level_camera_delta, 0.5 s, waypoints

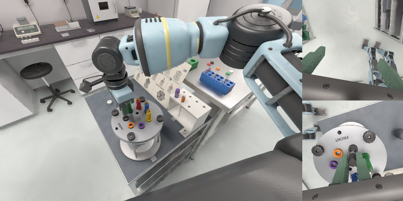R -101 350 291, 0 100 0, -55 0 83, 16. L -457 231 28, 0 100 0, 96 0 27, 110. Base. Head -16 46. Camera 618, 0 72 69, 100 0 0

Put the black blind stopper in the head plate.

R499511501500500500491 L500500500 B500500500 E499500
